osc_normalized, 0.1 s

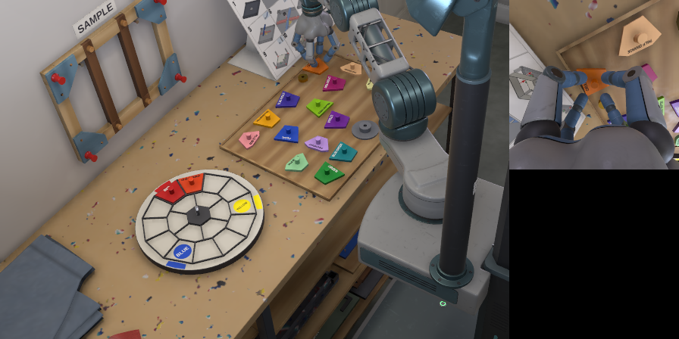R 628 -392 54, 0 0 -100, -30 95 0, 41, tips 0 -30 157, 30 0 157, 0 30 157, -30 0 158. Base. Camera -376 1017 1388, 48 -50 -72, -80 -58 -13

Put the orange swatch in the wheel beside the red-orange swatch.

[-0.001, -0.002, -0.035, 0.000, 0.000, 0.000, 0.76, 0.000, 0.022, 0.000, -0.021, 0.000, 0.000, 0.000, -0.024, 0.000, 0.022, 0.000, 0.000, 0.000, 0.000, 0.000]
